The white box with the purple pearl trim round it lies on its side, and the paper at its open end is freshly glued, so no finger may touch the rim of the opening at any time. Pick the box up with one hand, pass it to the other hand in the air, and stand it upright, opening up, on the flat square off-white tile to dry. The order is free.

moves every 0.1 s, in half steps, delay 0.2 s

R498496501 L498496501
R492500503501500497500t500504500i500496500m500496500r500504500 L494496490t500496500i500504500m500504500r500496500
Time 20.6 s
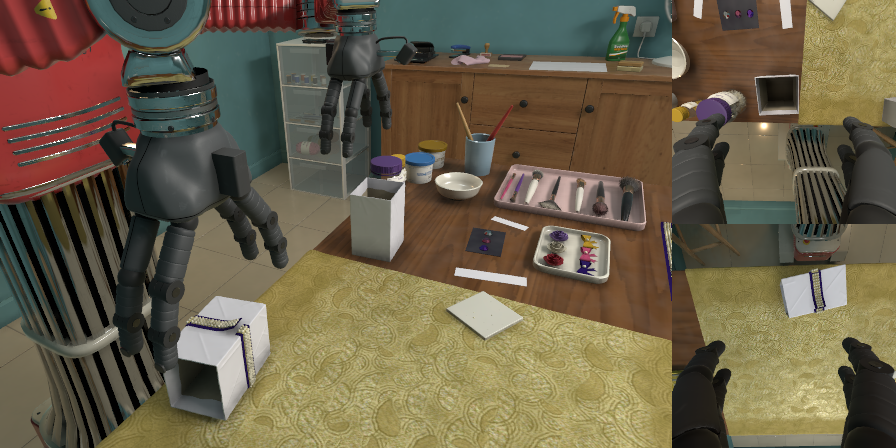C528 R471559331500600500547500588126t518426647i518574647m482574647r482426647e391509315 L506555429500600500453500412126t518574647i518426647m482426647r482574647e489514508

R485506507501500494500t500505500i500495500m500495500r500505500 L486496471499502498500t500493500i500508500m500508500r500492500e503482482
R477506508505502490500 L474496448493510497500t500493500i500505500m500505500r500495500e504478469
R469500508508502483500t500504500i500496500m500496500r500504500 L463498431490520495500i500504500m500504500r500496500
R466496510508502479500t500502501i500495501m500495501r500505501 L458502427487528494500t500498500i500504500m500504500r500496500
R468492509508502479500t500512503i500480504m500480504r500520504 L458506434484530494500t500498500
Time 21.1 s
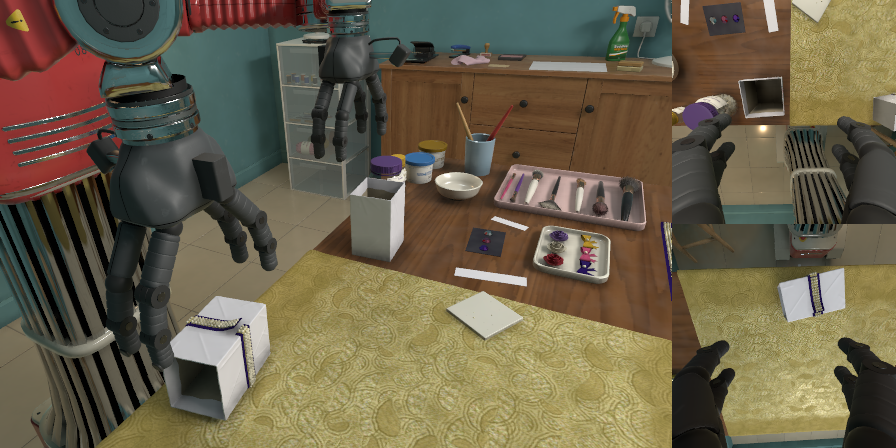C528 R468560332506600502547495588121t518431647i518569647m482569647r482431647e387511312 L502555421501600497449498414118t518567647i518433647m482433647r482567647e489511504

R472490508508502479500t500501500i500500499m500500499r500500499 L463508445481532493500i500499500m500499500r500501500
R473490510510502479500t500505501i500491501m500491501r500509501 L467508455481532493500t500493502i500512502m500512502r500488502
R472492508510502479500t500495498i500510497m500510497r500490497 L467510455481532493500t500501500i500501500m500501500r500499500
R475490506508502479500i500507498m500507498r500493498 L467510459483530492500t500498501i500505501m500505501r500495501
R477490508508502479500 L469512463484530494500t500502499i500495499m500495499r500505499e497532495
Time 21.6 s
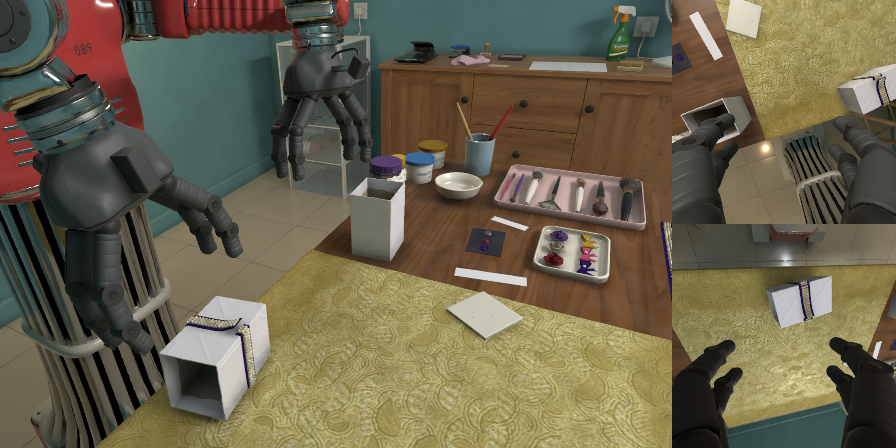C528 R461559335526596510546479586105t518438648i518559648m482559648r482442648e369514305 L492558405504598481426491433106t518562648i518440648m482440648r482560648e489514496

R477490508510502479500 L470512464484532494500i500496499m500496499r500504499
R477490508510502479500i500501500m500501500 L470514464483532492500
R478490507508502479500 L471514466481530493500
R478490507508502479500 L474516469482530495500
R478490507509502477500 L474516469484532494500
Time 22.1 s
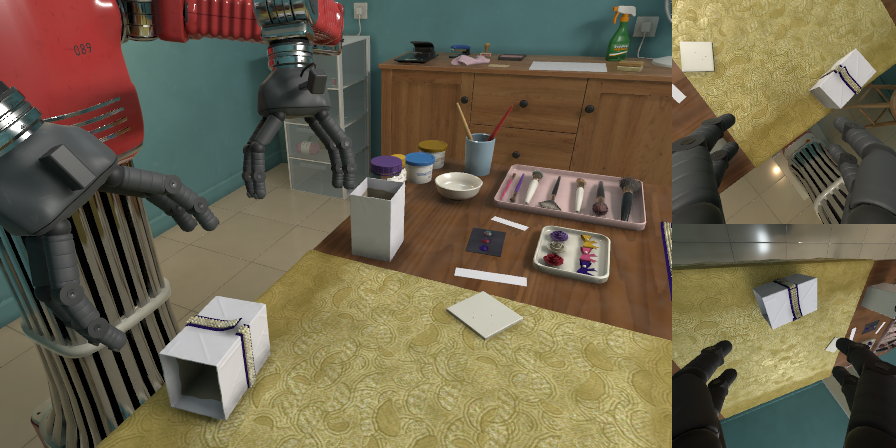C528 R456557336543589516543465583116t518434647i518566646m482566646r482434646e353516302 L485561394503594467410488457110t518563647i518437647m482437647r482563647e489521494

R481490507509502477500 L472520468483532492500
R482490509508502479500 L474520469481530493500
R482490509509502477500 L472522470482532495500
R484490508509502477500 L474522469484532494500
R484490508509502477500 L472528468483530492500
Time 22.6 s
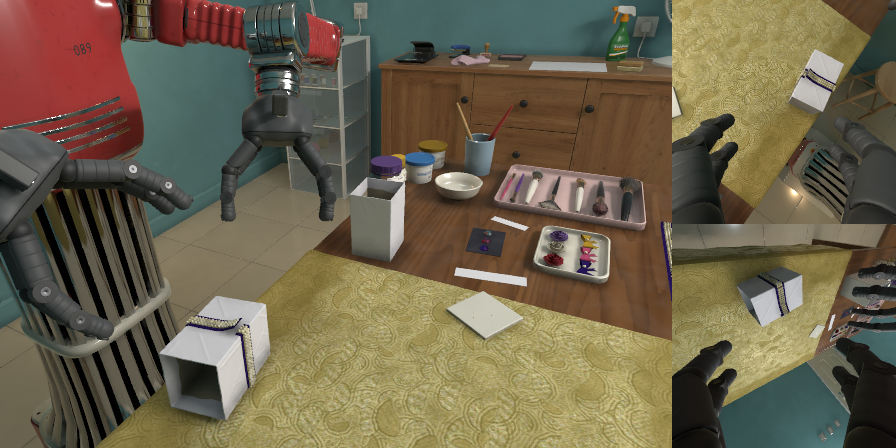C528 R451554339562575521535449579116t518434647i518566647m482566647r482434646e337517302 L477567384496587451401490490111t518563647i518436647m482436647r482564647e487528494

R488492510509502480500 L475530468483530492500
R490494511509502480500 L474538467484532494500
R492494510508502479500 L473546465484530494500
R493494507507502481500 L479546471487522494500
R493496507504502488500 L487540480492512498500
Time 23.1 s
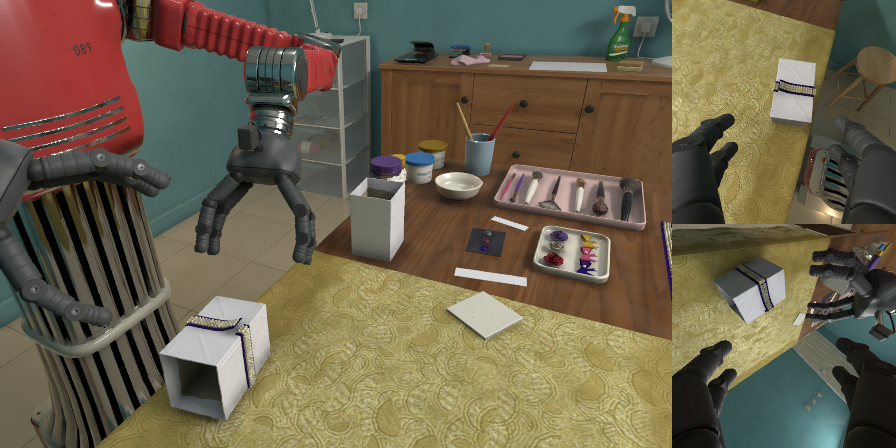C528 R448552341576559525525437573116t518434647i518566647m482566647r482434646e325516304 L470576375485580441402497521111t518563647i518436647m482436647r482564647e485536491

R498496504503500493500 L494522490497504499500
L495508496
hold
hold
hold
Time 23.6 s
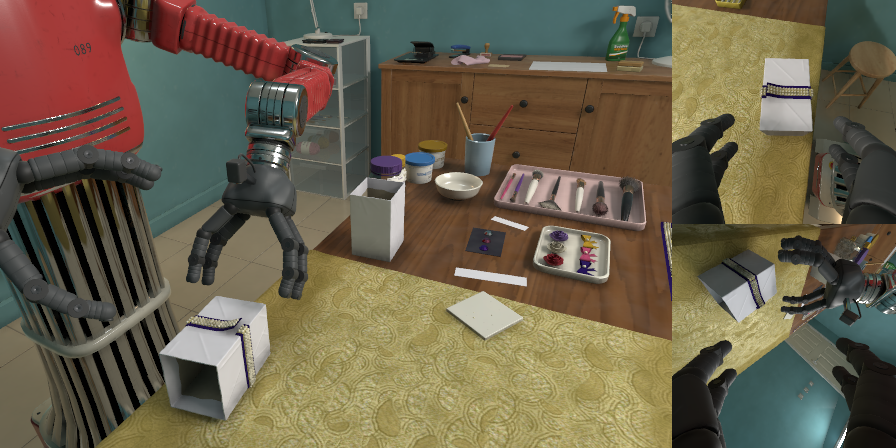C528 R447552342581552526520432571116t518434647i518566647m482566647r482434646e320515305 L467584371482577439404500529111t518563647i518436647m482436647r482564647e483542488

R498498501
hold
L498494501
hold
hold
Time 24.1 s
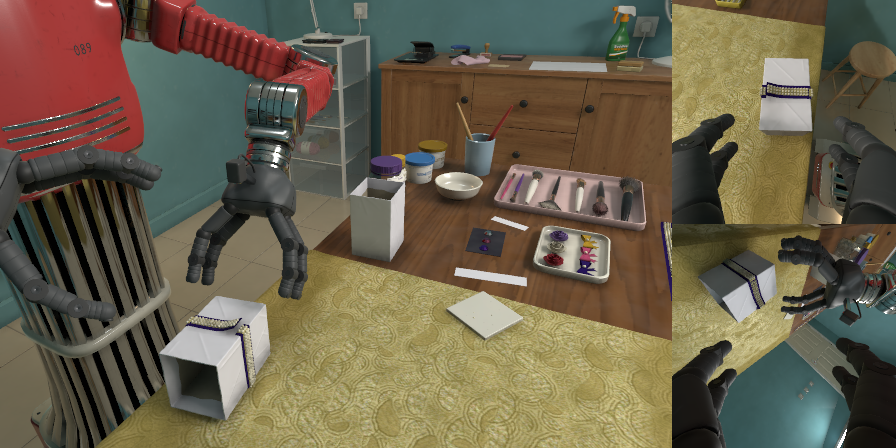C528 R447552342581552526520433571116t518434647i518566647m482566647r482434646e320515305 L467584371482577439404500529111t518563647i518436647m482436647r482564647e483542489

L497498499t500499500
L494502494t500495500i500503500m500503500r500497500
L491510486t500495500i500504500m500504500r500496500
L490520480i500504500m500504500r500496500
L488528474t500498500i500504500m500504500r500496500
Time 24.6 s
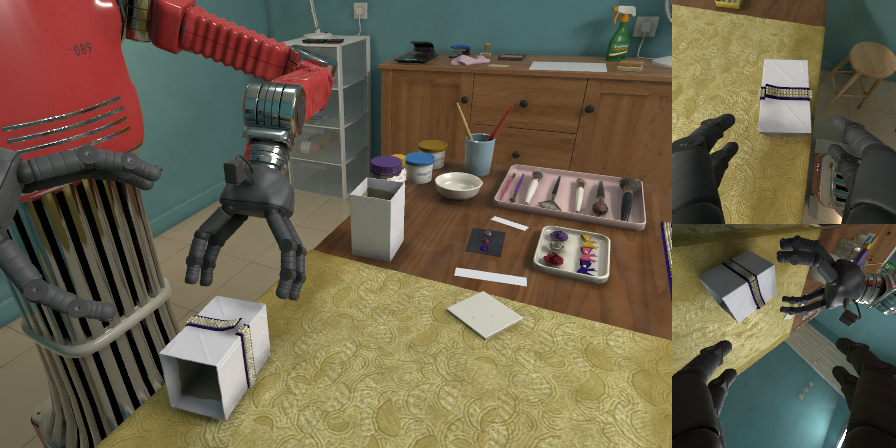C528 R447552342581552526520433571116t518434647i518566647m482566647r482434646e320515305 L466584370482577439404500529109t518562647i518437647m482437647r482563647e483542488

L488530470i500504500m500504500r500496500
L491530470t500499500i500504500m500504500r500496500
L492524479t500498500i500504500m500504500r500496500
L494514487t500497500i500504500m500504500r500496500
Lt500497500i500504500m500504500r500496500
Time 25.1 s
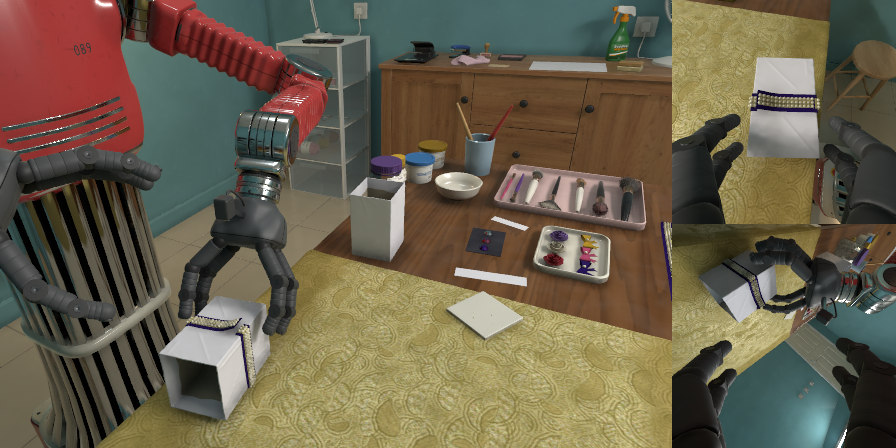C528 R447552342581552526520433571116t518434647i518566647m482566647r482434646e320515305 L464593362482577439404500529098t518557647i518444647m482444647r482556647e480546481

Lt500497500i500505500m500505500r500495500
Lt500497500i500505500m500505500r500495500
Lt500497500i500505500m500505500r500495500
Lt500497500i500505500m500505500r500495500
L498498501t500497500i500505500m500505500r500495500
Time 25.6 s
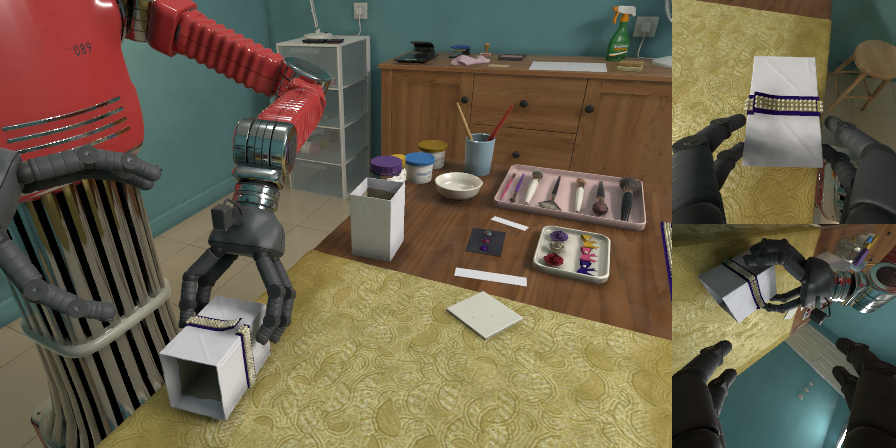C528 R447552342581552526520433571116t518434647i518566647m482566647r482434646e320515305 L463594361482577439404500529087t518553647i518450647m482450647r482550647e479547479

Lt500496500i500505500m500505500r500495500
Lt500496500i500505500m500505500r500495500
Lt500496500i500505500m500505500r500495500
Lt500496500i500505500m500505500r500495500
Lt500496500i500499500m500500499r500500499
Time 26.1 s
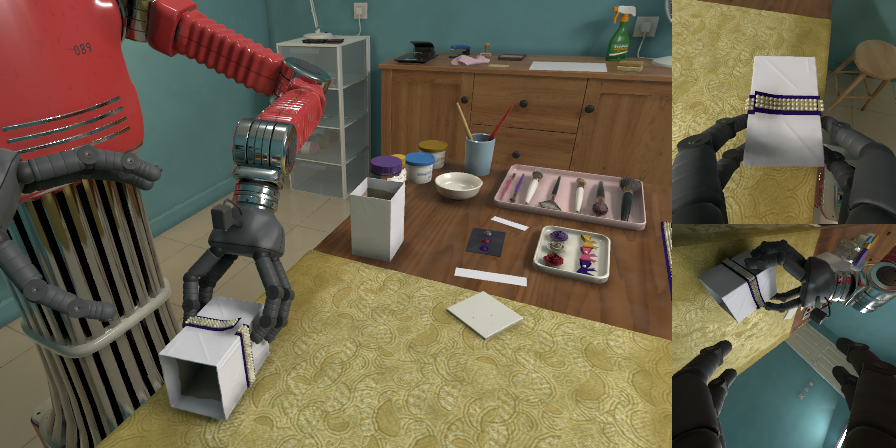C528 R447552342581552526520433571116t518434647i518566647m482566647r482434646e320515305 L463594361482577439404500529075t518547647i518457647m482457647r482543647e479547479

Lt500496500i500499500m500499500r500500499
Lt500495500m500499500r500499500
Lt500495500r500500501
Lt500498500i500505500m500505500r500495501
Lt500495499i500512499m500512499r500490499
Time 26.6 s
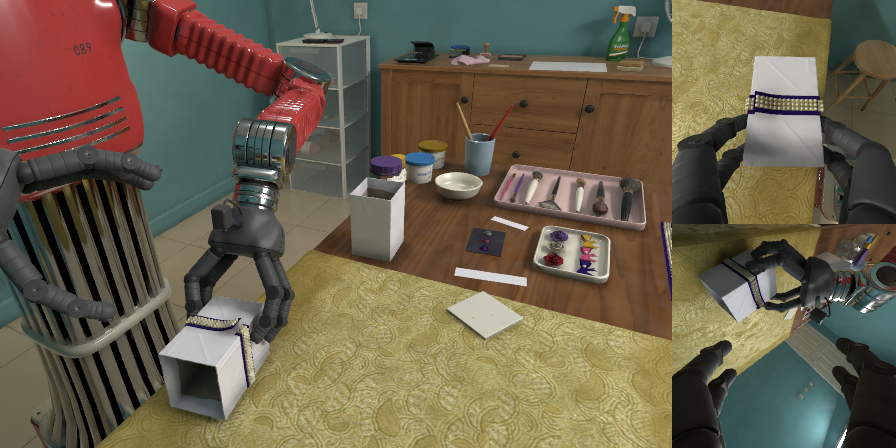C528 R447552342581552526520433571116t518434647i518566647m482566647r482434646e320515305 L463594361482577439404500529070t518542647i518456647m482456647r482543646e479547479

Lt500492499i500517498m500517498r500485498
Li500515498m500515498
Lt500491499
Li500513499m500512499
hold
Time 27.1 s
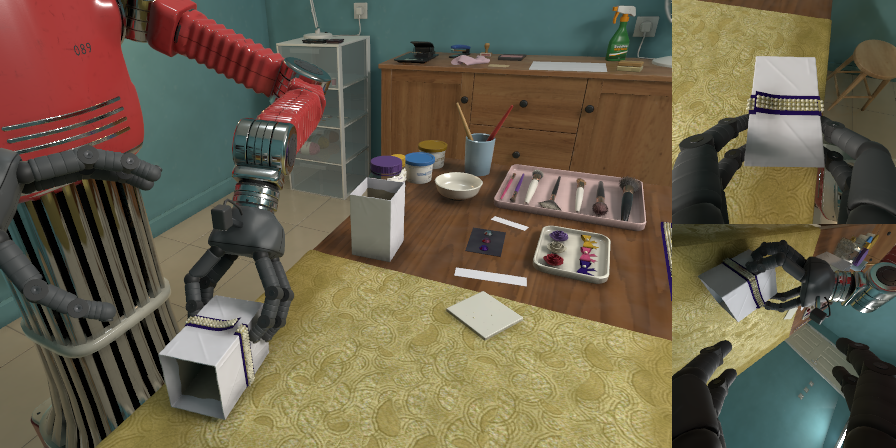C528 R447552342581552526520433571116t518434647i518566647m482566647r482434646e320515305 L463594361482577439404500529066t518542647i518459646m482460646r482541647e479547479

L498494501
L496478505
L495458510498500501500
L499430513492498503500
L503412517486494504500
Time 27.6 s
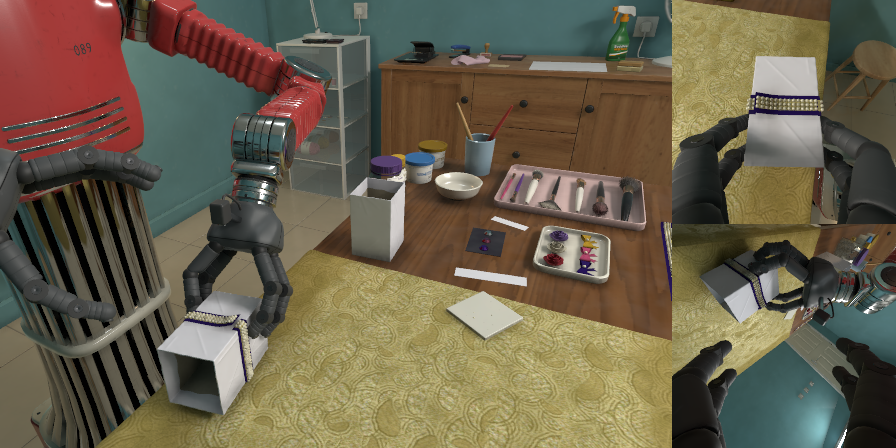C528 R447552342581552526520432571116t518434647i518566647m482566647r482434646e320515305 L463591362482577439404500529066t518541647i518459647m482459646r482541646e479546480

L510416512477490508500
L515434505470486509500
L519450500466484510500
L519462497466486510500
R499496503501502494500 L519468497466486510500
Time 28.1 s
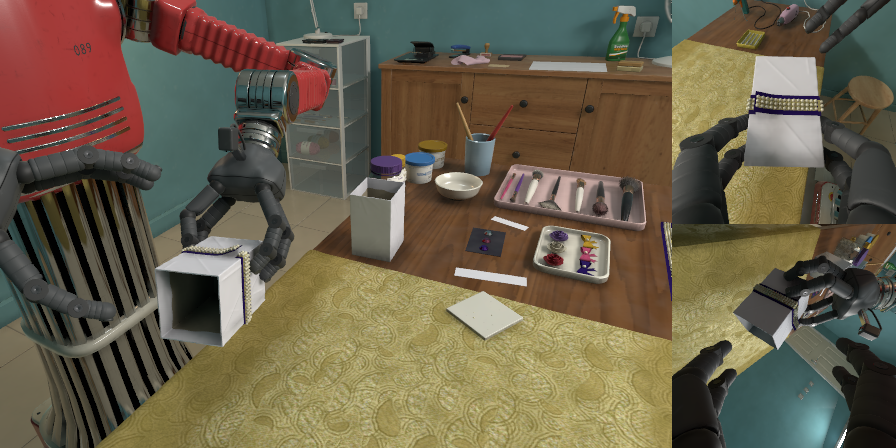C528 R447552342581552526520432571116t518434647i518566647m482566647r482434646e320515305 L465571364484562423402499520066t518541647i518459647m482459646r482541646e482544489

R503496508504502488500 L521472496466484510500
R512500516507502481500 L519478497468486509500
R526506522510504475500 L521482496472488508500
R532508525509502477500 L521486496477488508500
R532510520506500487500 L517490497482492505500
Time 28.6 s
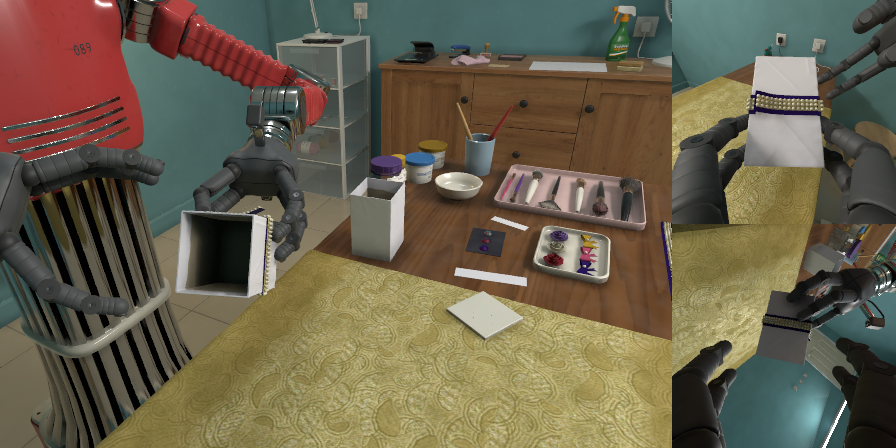C528 R450552344587542526514428568116t518434647i518566647m482566647r482434646e320516305 L471563362491535407400495508066t518541647i518459647m482459646r482541646e478553498

R525506510 L511494498489496502500
L504496500496498500500
hold
hold
R498496501
